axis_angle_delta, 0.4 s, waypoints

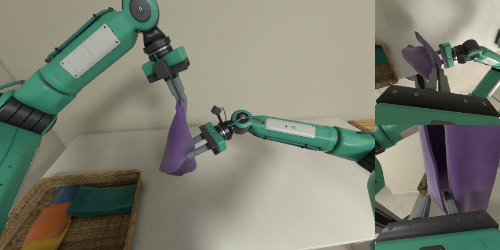R 473 -40 292, -19 90 -38, 98 21 1, 34. L 513 -22 473, -7 -37 -93, -25 -89 38, 5. Base. Head -5 36. Camera 143 -9 645, 80 -7 -59, -9 -100 0

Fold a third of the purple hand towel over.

right position: 0.0 0.0 0.0
left position: 0.0 0.0 0.0; rotation: 0.04 -0.26 -0.96 0.2; gripper: 0.0
base: 0.0 0.0 0.0
head: 0.1 0.1
